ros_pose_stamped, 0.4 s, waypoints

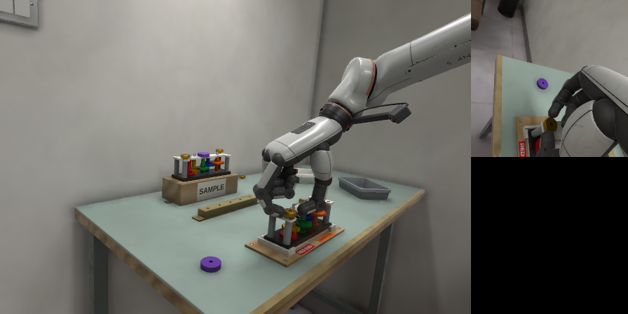R 399 325 874, 0 1 -100, -9 100 1, 13, tips 23 42 154, 26 91 156, 9 63 102, -14 58 91, -30 57 82. Base. Camera -83 515 1065, 97 -16 -17, -15 -99 7
pose: {position: {x: 0.3993, y: 0.3246, z: 0.8742}, orientation: {x: -0.045, y: 0.999, z: 0.004, w: 0.001}}
gripper: {position: 0.0134}
thumb: {thumb_x: 0.0229, thumb_y: 0.0424, thumb_z: 0.1539}
index: {index_x: 0.0255, index_y: 0.0908, index_z: 0.1565}
middle: {middle_x: 0.0089, middle_y: 0.0633, middle_z: 0.1016}
ring: {ring_x: -0.0140, ring_y: 0.0583, ring_z: 0.0913}
little: {little_x: -0.0300, little_y: 0.0567, little_z: 0.0820}
base: {forward: 0.0000, left: 0.0000, turn_left: 0.000}

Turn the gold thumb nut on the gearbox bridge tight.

pose: {position: {x: 0.3993, y: 0.3248, z: 0.8745}, orientation: {x: -0.045, y: 0.999, z: 0.004, w: 0.002}}
gripper: {position: 0.0016}
thumb: {thumb_x: 0.0069, thumb_y: 0.0511, thumb_z: 0.1540}
index: {index_x: 0.0417, index_y: 0.0830, index_z: 0.1559}
middle: {middle_x: 0.0088, middle_y: 0.0632, middle_z: 0.1013}
ring: {ring_x: -0.0141, ring_y: 0.0583, ring_z: 0.0910}
little: {little_x: -0.0299, little_y: 0.0568, little_z: 0.0815}
base: {forward: 0.0001, left: -0.0001, turn_left: 0.000}
